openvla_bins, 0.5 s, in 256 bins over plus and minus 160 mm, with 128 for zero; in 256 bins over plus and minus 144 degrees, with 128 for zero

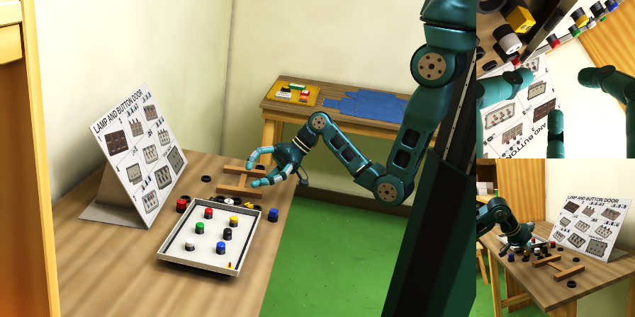R 52 52 1312, -77 48 -41, 9 -56 -82, 51, tips 0 -34 152, 29 17 152, -29 17 152. Base. Camera 696, 9 -90 -42

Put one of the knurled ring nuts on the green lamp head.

131 138 134 165 102 115 89 128 128 128 128 128 128 128 128 128 128 128 128
